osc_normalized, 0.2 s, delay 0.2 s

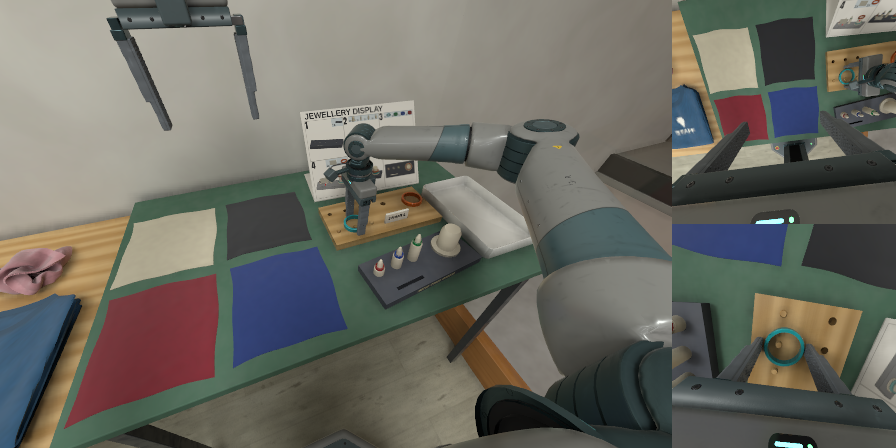R 651 -283 38, 0 0 -100, 100 1 0, 77. L 612 16 410, 0 0 -100, 0 -100 0, 128. Base. Head -20 43. Camera 134 -30 567, 68 -25 -69, -34 -94 0

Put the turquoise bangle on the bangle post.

[0.001, -0.005, -0.003, 0.000, 0.000, 0.000, -0.10, 0.000, 0.000, 0.000, 0.000, 0.000, 0.000, -1.00, 0.000, 0.000, 0.000, 0.000, 0.000]
